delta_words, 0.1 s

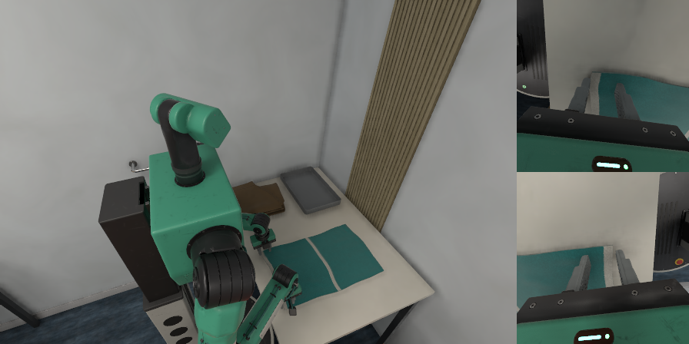R 91 1051 475, 8 100 3, -93 8 -35, 40. L 5 1050 722, 8 100 3, 93 -8 35, 39. Base. Camera 1080, -2 62 79, 100 2 0

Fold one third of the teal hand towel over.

R right 1 down 12 tipaway 0 L down 12 away 1 tipaway 0 B500500500
